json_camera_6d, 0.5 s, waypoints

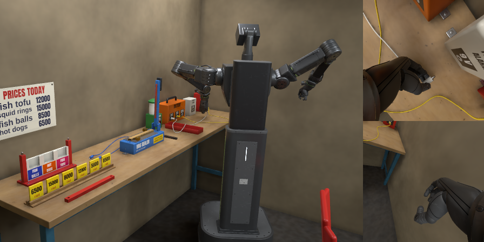R 818 -141 2249, -4 96 26, -17 -26 95, 17, tips 14 19 90, 14 60 91, 5 37 62, -8 34 55, -18 33 50. L 173 -82 2537, 27 41 87, 32 -89 32, 7, tips 12 -28 104, 20 -48 105, 7 -48 105, -8 -36 47, -18 -35 43. Base. Camera 627, 4 -97 -26
{"right": {"position": [0.818, -0.141, 2.249], "rotation": [-0.985, 0.009, -0.170, -0.167, -0.263, 0.950], "gripper": 0.017, "thumb": [0.014, 0.019, 0.090], "index": [0.014, 0.060, 0.091], "middle": [0.005, 0.037, 0.062], "ring": [-0.008, 0.034, 0.055], "little": [-0.018, 0.033, 0.050]}, "left": {"position": [0.173, -0.082, 2.537], "rotation": [-0.908, -0.191, 0.372, 0.319, -0.891, 0.322], "gripper": 0.007, "thumb": [0.012, -0.028, 0.104], "index": [0.020, -0.048, 0.105], "middle": [0.007, -0.048, 0.105], "ring": [-0.008, -0.036, 0.047], "little": [-0.018, -0.035, 0.043]}, "base": [0.000, 0.000, 0.000]}

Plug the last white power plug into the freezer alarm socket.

{"right": {"position": [0.818, -0.141, 2.249], "rotation": [-0.985, 0.009, -0.170, -0.167, -0.263, 0.950], "gripper": 0.017, "thumb": [0.014, 0.018, 0.090], "index": [0.015, 0.060, 0.091], "middle": [0.005, 0.037, 0.062], "ring": [-0.008, 0.034, 0.056], "little": [-0.018, 0.033, 0.049]}, "left": {"position": [0.135, -0.079, 2.561], "rotation": [-0.890, -0.179, 0.418, 0.328, -0.890, 0.317], "gripper": 0.000, "thumb": [0.016, -0.051, 0.095], "index": [0.018, -0.037, 0.101], "middle": [0.004, -0.036, 0.099], "ring": [-0.009, -0.036, 0.047], "little": [-0.018, -0.035, 0.042]}, "base": [0.000, 0.000, 0.000]}
